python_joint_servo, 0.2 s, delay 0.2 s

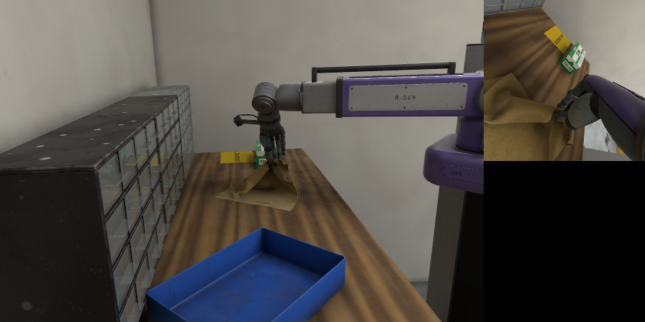R joints 63 89 66 -35 -89 77, 214 -540 100, -5 13 -99, -78 -63 -4, 0, tips 15 39 122, 21 52 120, 4 49 124, -13 48 119, -28 75 108. Torso joints 673. Camera 1093 163 423, -70 -66 -28, -68 73 -3
arm.servo_j([1.091, 1.556, 0.066, -0.618, -1.553, 1.336])
arm.gripper.move(0.000)
arm.move_thumb(0.015, 0.039, 0.122)
arm.move_index(0.021, 0.052, 0.120)
arm.move_middle(0.004, 0.049, 0.124)
arm.move_ring(-0.013, 0.048, 0.119)
arm.move_little(-0.028, 0.075, 0.108)
torso.move(0.673)

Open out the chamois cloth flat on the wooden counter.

arm.servo_j([1.155, 1.486, 0.072, -0.706, -1.403, 1.364])
arm.move_thumb(0.016, 0.049, 0.119)
arm.move_index(0.021, 0.048, 0.119)
arm.move_middle(0.004, 0.045, 0.122)
arm.move_little(-0.027, 0.075, 0.108)
